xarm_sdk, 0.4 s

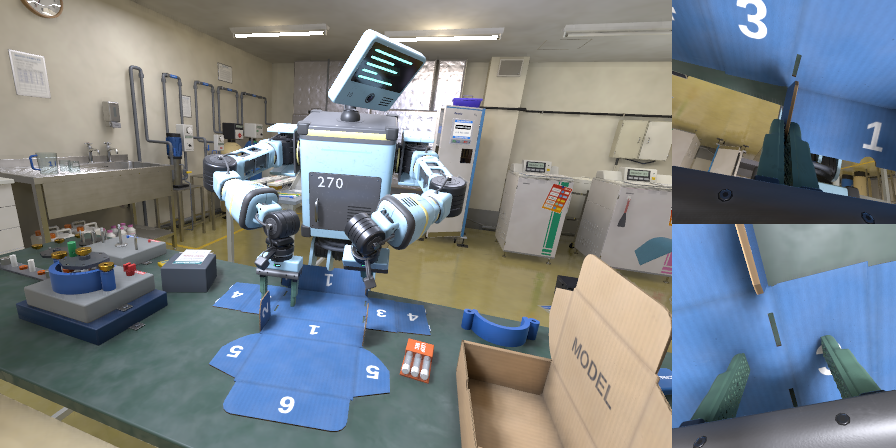R 507 -111 15, 2 -2 -100, 0 -100 2, 69. L 440 118 78, -62 7 -78, -6 -100 -4, 3. Base. Camera 1256 126 449, -96 -12 -27, -14 99 6
right.set_servo_cartesian([506.6, -111.1, 15.4, 179.0, -0.9, 0.0])
right.set_gripper_position(535)
left.set_servo_cartesian([440.5, 118.1, 77.8, -177.3, 38.2, -1.7])
left.set_gripper_position(23)
base.move(0.0, 0.0, 0.0)

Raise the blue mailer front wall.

right.set_servo_cartesian([504.7, -111.8, 9.1, 178.0, -14.9, 0.6])
right.set_gripper_position(542)
left.set_servo_cartesian([471.1, 116.7, 52.1, -179.4, 32.7, -4.4])
left.set_gripper_position(1)
base.move(-0.2, 0.0, 0.0)
